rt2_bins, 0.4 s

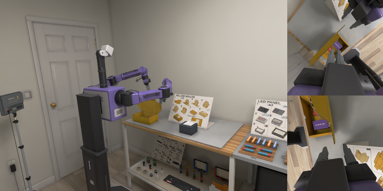R 614 -191 228, 6 34 -94, 100 -4 5, 50. L 575 -54 346, 15 -16 -98, -84 -54 -4, 10. Base. Camera -849 -1163 655, 75 63 -20, 63 -78 -6

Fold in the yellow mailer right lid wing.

0 128 128 128 128 128 128 119 160 132 113 150 102 35 255 128 128 128
